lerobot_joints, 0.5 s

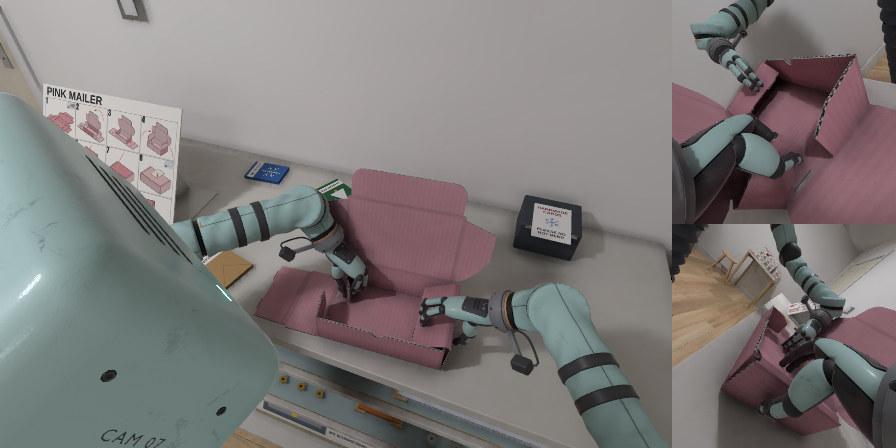R joints 41 49 -28 91 122 -76 -37, 508 -161 48, 4 29 -96, 13 95 29, 52, tips 13 8 105, 18 71 105, 4 74 105. L joints 69 29 -53 65 116 -80 -35, 554 30 17, 0 0 -100, 8 100 0, 0, tips 21 -33 103, 17 -41 105, 4 -34 101. Torso joints 213. Base. Camera 41 -171 691, 68 30 -67, 38 -92 -3
{"right_j1.pos": 41.2, "right_j2.pos": 48.7, "right_j3.pos": -28.2, "right_j4.pos": 91.0, "right_j5.pos": 122.3, "right_j6.pos": -75.9, "right_j7.pos": -37.2, "right_grip.pos": 64, "right_thumb_x.pos": 12.8, "right_thumb_y.pos": 8.3, "right_thumb_z.pos": 104.7, "right_index_x.pos": 17.9, "right_index_y.pos": 71.3, "right_index_z.pos": 105.3, "right_middle_x.pos": 3.5, "right_middle_y.pos": 73.7, "right_middle_z.pos": 105.2, "left_j1.pos": 68.5, "left_j2.pos": 29.0, "left_j3.pos": -53.0, "left_j4.pos": 64.9, "left_j5.pos": 116.0, "left_j6.pos": -79.8, "left_j7.pos": -35.4, "left_grip.pos": 0, "left_thumb_x.pos": 20.8, "left_thumb_y.pos": -33.2, "left_thumb_z.pos": 103.4, "left_index_x.pos": 17.4, "left_index_y.pos": -41.4, "left_index_z.pos": 105.2, "left_middle_x.pos": 4.2, "left_middle_y.pos": -34.3, "left_middle_z.pos": 100.9, "t1.pos": 213.0, "forward.pos": 0.0, "left.pos": 0.0, "turn_left.pos": 0.0}

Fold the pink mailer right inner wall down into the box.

{"right_j1.pos": 43.6, "right_j2.pos": 47.6, "right_j3.pos": -31.3, "right_j4.pos": 89.0, "right_j5.pos": 118.9, "right_j6.pos": -76.4, "right_j7.pos": -35.1, "right_grip.pos": 32, "right_thumb_x.pos": 12.8, "right_thumb_y.pos": 17.5, "right_thumb_z.pos": 103.7, "right_index_x.pos": 18.0, "right_index_y.pos": 64.3, "right_index_z.pos": 105.3, "right_middle_x.pos": 3.6, "right_middle_y.pos": 68.4, "right_middle_z.pos": 105.2, "left_j1.pos": 68.5, "left_j2.pos": 28.9, "left_j3.pos": -53.1, "left_j4.pos": 64.7, "left_j5.pos": 115.8, "left_j6.pos": -79.7, "left_j7.pos": -35.6, "left_grip.pos": 0, "left_thumb_x.pos": 11.1, "left_thumb_y.pos": -62.1, "left_thumb_z.pos": 87.4, "left_index_x.pos": 14.6, "left_index_y.pos": -17.5, "left_index_z.pos": 91.3, "left_middle_x.pos": 4.2, "left_middle_y.pos": -33.0, "left_middle_z.pos": 100.3, "t1.pos": 212.8, "forward.pos": 0.1, "left.pos": 0.0, "turn_left.pos": 0.0}
